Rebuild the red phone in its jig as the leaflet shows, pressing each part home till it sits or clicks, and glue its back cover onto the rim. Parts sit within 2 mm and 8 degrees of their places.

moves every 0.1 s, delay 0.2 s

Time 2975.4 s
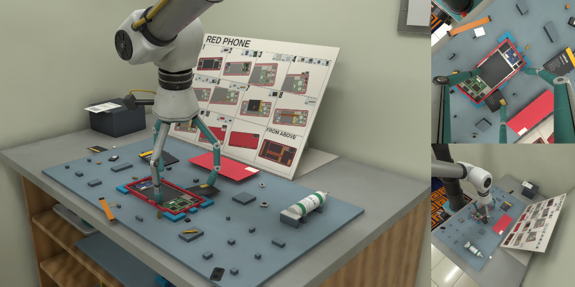C520 R483595449496599513543490590116t500435699i555531700m443533699e516478365

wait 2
Rm505499502
Rt500502500
Rm505498502
hold
R498507498t500502501
R499502498501502501500m505498501
R500497497501504501500m505497501
R500496497501505501500m504496501
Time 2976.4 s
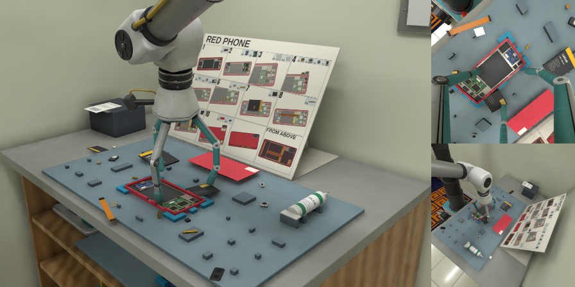C520 R483595449496599513542489590116t500435699i555531700m445534700e516478365

Rm501496500
R498498498501501500500t500499500m498499500
Rm496501499
R498500500
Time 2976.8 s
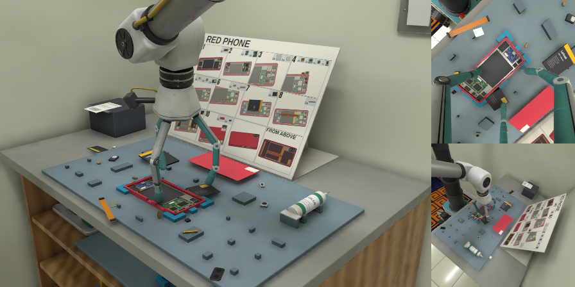C520 R484594448496599514547489588111t500437700i555531700m449531701e516478363

hold
R498503500m499501500
R498508500
R498511500500498500500
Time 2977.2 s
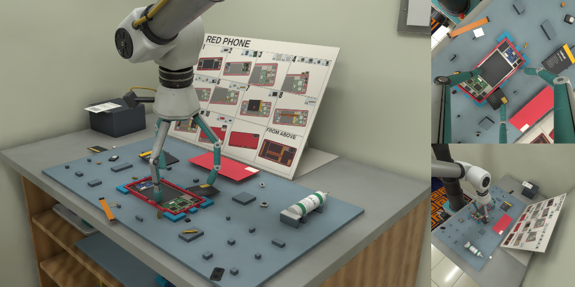C520 R484594448496599515546489588114t500436700i555531700m445532700e516478362

R497509501500495501500
R496508501500494501500
Rm501501500
hold
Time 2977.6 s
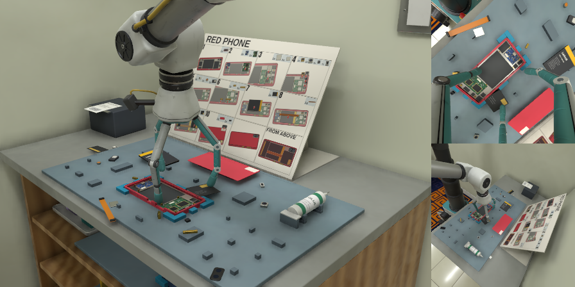C520 R483595448495599514544489589116t500436700i555531700m443531699e516479363

Rm504502501
hold
Rm505502501
hold
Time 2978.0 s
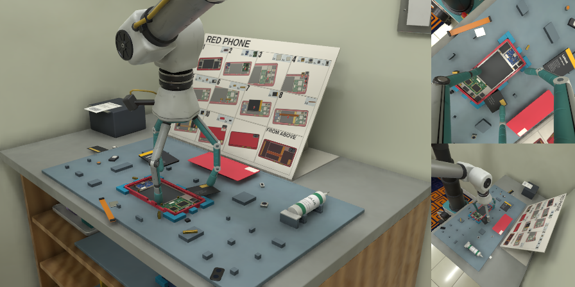C520 R483595449495599514542490590116t500436700i555531700m442531699e516479364

hold
Rm505501502
Rt500501500
R498508499
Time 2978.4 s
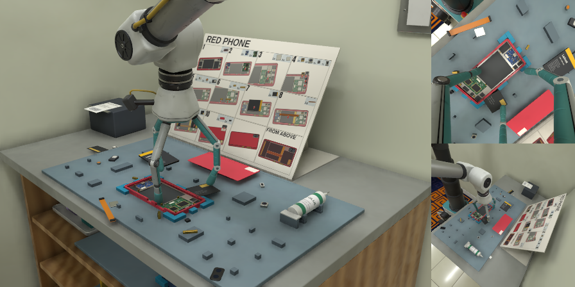C520 R483595449496599514542489590116t500435700i555531700m443533699e516479364

hold
Rt500501500
Rm505500501
hold
Rt500502500m504499501
hold
Rt500502501
R499505498500501501500
R500499497501504501500m504498501
R500496497501505501500t500502501
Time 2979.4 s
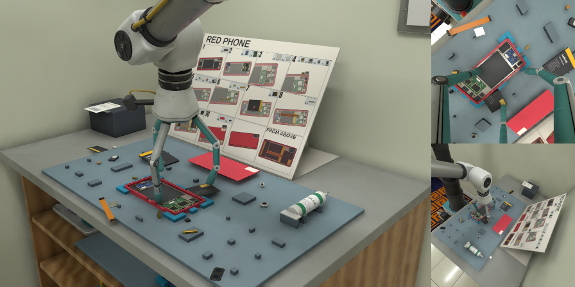C520 R483595449496599514542489590116t500435699i555531700m445533699e516479364

Rm502497501
Rm500498501
R498499499t500499500m497500500
Rt500499499m497501499
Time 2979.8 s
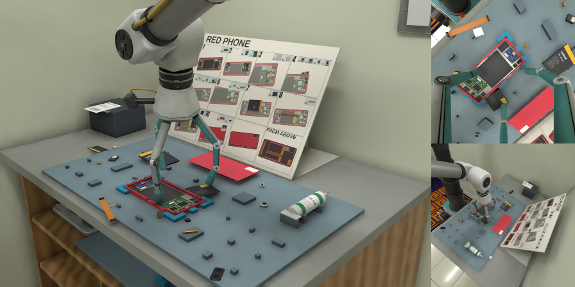C520 R484595448496599515546489588112t500437700i555531700m448532700e516479362

hold
hold
R499505499m499500500
R498509500
R497511500500497500500e499501509
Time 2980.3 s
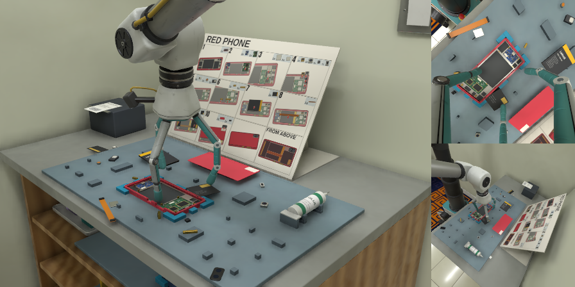C520 R484594448496599515546489588114t500436699i555531700m445532700e516479362

R496508501499494500500e499500511
R496507501e499500510
R497507501e499502506
Rt500499501m504502501e499503503
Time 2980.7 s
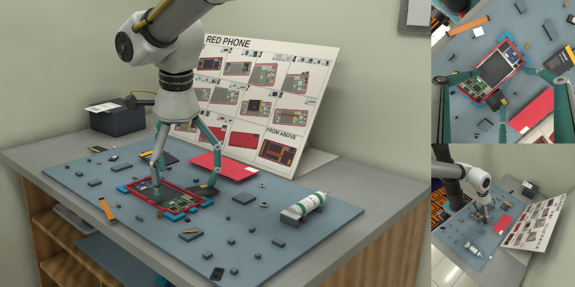C520 R483596448496599515544489589115t500436699i555531700m442531699e516479364

R498507499501499502500
Rt500500501m505502501
Rm505502501
Rm505502501
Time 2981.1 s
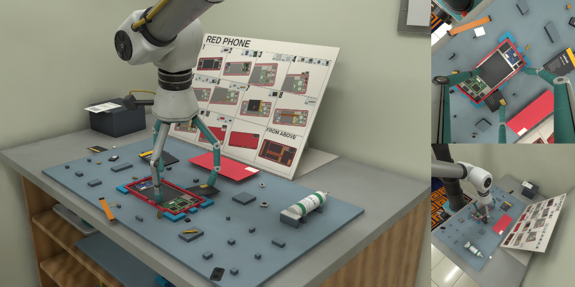C520 R483596449496599513542490590116t500436699i555531700m442531699e516478365

Rm505502501
Rm505502502
Rm505501502
Rt500501500m505501502
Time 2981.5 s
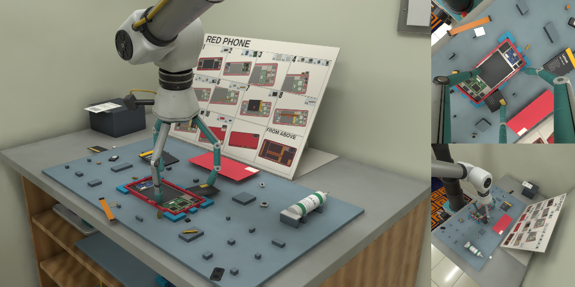C520 R483595449496599513542490590116t500435700i555531700m443532699e516478364

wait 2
Rm505500501
hold
Rm505499502
hold
R498507499t500502501m505498502
R499502498501502501500m505498501
R500497497501505501500
R500496497m504497501
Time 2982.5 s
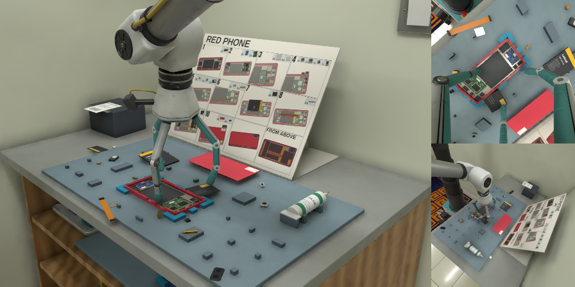C520 R483595449496599514542489590116t500435700i555531700m445533700e516478364

R499496498501503501500m502497500
R498498498t500499499m498499499
Rm496501499
hold
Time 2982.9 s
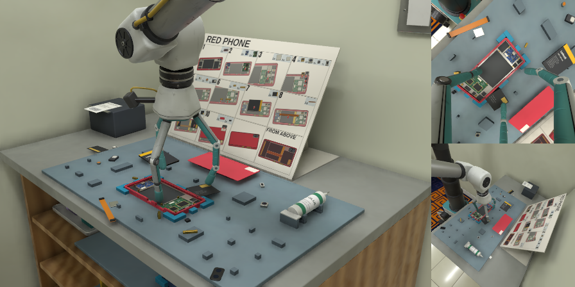C520 R484594448496599514546489588111t500437700i555531700m449531701e516478362

hold
R498505500
R498510500m499500500
R497511501500497500500
R496508501500494500500
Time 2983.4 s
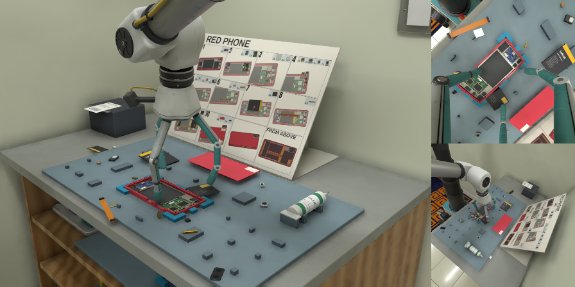C520 R484594448496599515547489588114t500436699i555531700m445532700e516478362

R496508501
R497507501500496501500
R498507500t500500501m503502501
Rm504503501
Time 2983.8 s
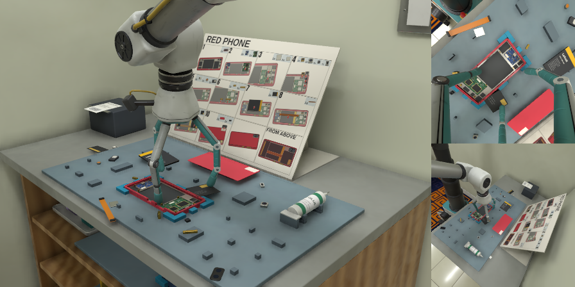C520 R483596448496599514543489590116t500436699i555531700m442530699e516479364

hold
Rm505503501
hold
Rm505502502
